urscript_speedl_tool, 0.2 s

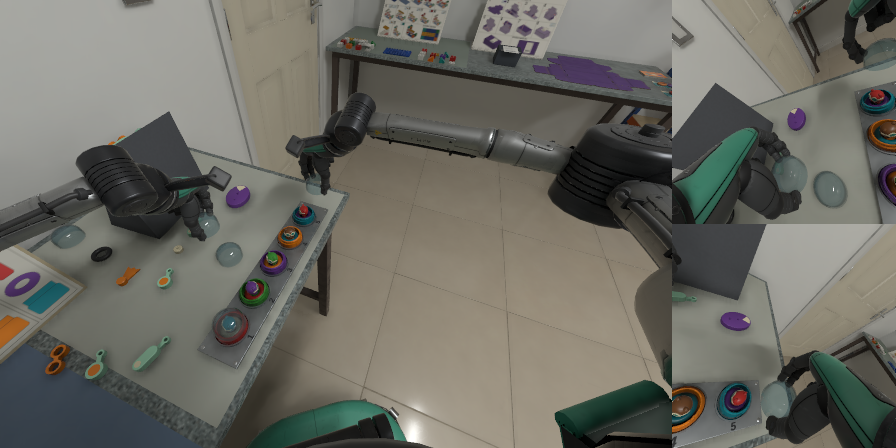R -34 394 473, 0 100 0, -56 0 83, 48, tips 15 13 125, 24 76 126, 6 76 125, -10 41 59, -22 41 53. L -253 393 336, -1 100 1, 22 1 -97, 48, tips 15 -15 124, 24 -78 126, 6 -77 125, -10 -42 59, -22 -41 53. Base. Head -14 42. Camera 488, 2 76 65, 100 -3 0

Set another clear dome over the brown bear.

speedl(in_tool([0.000, 0.000, 0.000, 0.00, 0.00, 0.00]), a=5) # right
rq_move(167) # right
set_thumb([0.000, 0.000, 0.000]) # right
set_index([0.000, 0.000, 0.000]) # right
set_middle([0.000, 0.000, 0.000]) # right
set_ring([0.000, 0.000, 0.000]) # right
set_little([0.000, 0.000, 0.000]) # right
speedl(in_tool([0.000, 0.000, 0.000, 0.00, 0.00, 0.00]), a=5) # left
rq_move(167) # left
set_thumb([0.000, 0.000, 0.000]) # left
set_index([0.000, 0.000, 0.000]) # left
set_middle([0.000, 0.000, 0.000]) # left
set_ring([0.000, 0.000, 0.000]) # left
set_little([0.000, 0.000, 0.000]) # left
set_base([0.000, 0.000, 0.00])
set_head([0.00, 0.00])
